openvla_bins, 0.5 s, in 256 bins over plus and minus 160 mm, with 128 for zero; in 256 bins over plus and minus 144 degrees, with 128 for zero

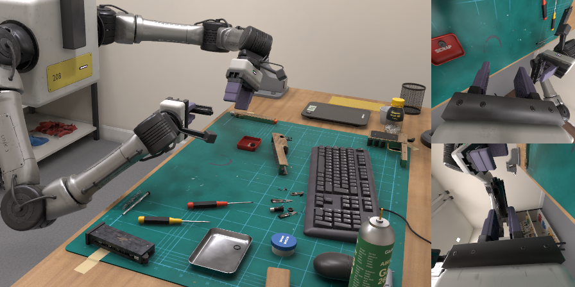R -72 -81 1236, 34 -35 87, -5 92 38, 20. L 56 -113 1324, -30 94 -16, -52 -31 -79, 48. Base. Camera 554, 5 -92 -38

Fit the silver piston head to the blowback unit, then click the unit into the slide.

128 128 128 128 128 128 24 174 147 135 148 154 120 131 128 128 128
